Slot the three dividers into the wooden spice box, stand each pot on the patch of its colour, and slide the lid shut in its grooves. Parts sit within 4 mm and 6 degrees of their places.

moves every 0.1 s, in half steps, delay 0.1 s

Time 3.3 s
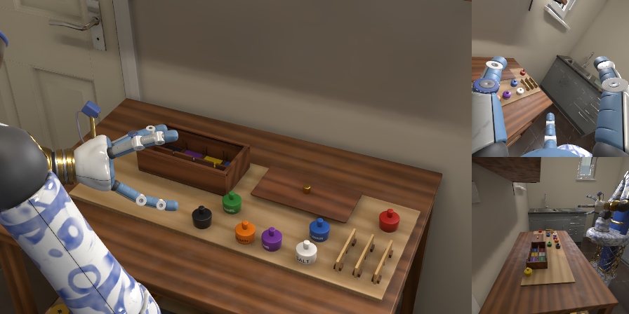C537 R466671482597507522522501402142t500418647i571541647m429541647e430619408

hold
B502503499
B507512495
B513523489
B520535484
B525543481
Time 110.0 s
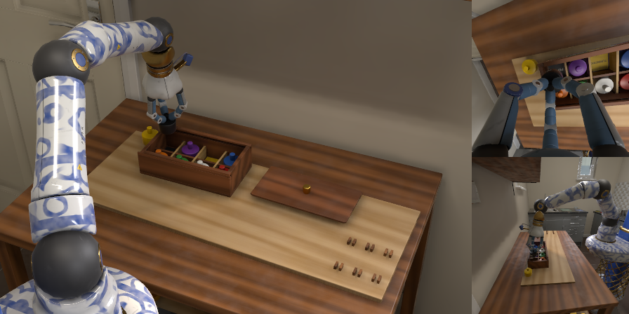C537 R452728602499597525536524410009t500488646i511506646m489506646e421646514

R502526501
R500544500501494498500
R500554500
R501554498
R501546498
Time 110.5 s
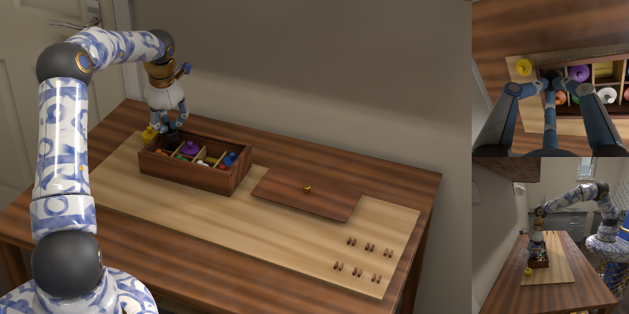C537 R452736602499597525544523413009t500488646i511506646m489506646e421648516

R501536498
R502522501
R500512500
R500506500
hold
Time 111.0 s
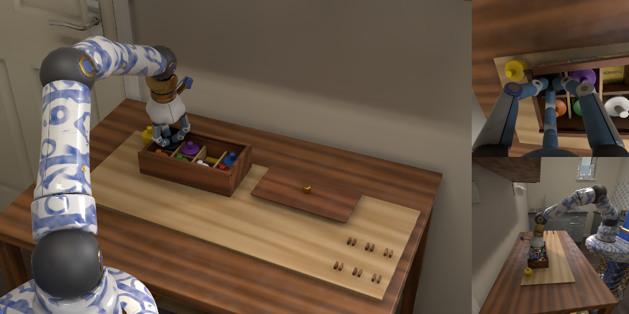C537 R452745602499597525544523413009t500488646i511506646m489506646e422651518

hold
hold
Rt500504498i494497497m505497497
Rt500499500i499500500m501500500
Ri501500500m499501500
Rt500499500i501501500m499501500
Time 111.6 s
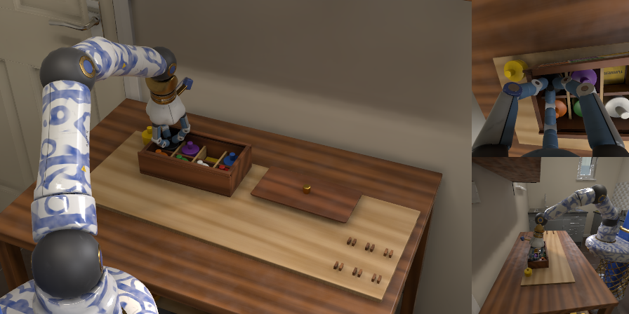C537 R452745602499597526544523413011t500486646i512506646m488507646e422651518

Rt500498500i502501500m498501500
Rt500497500i502501500m498501500
Ri502501500m498501500
hold
R500498500t500499500i502501500m498501500
R500486500t500498500i502501500m498501500
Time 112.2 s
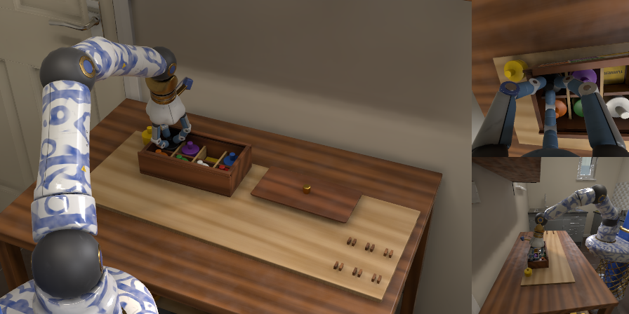C537 R452745602499597526544523413017t500483646i514508646m486508646e422651518

R500470500i502501500
R497456503500494500500i501501500
R491452508499488498500
R482464520500478494500
R470476531500470492500
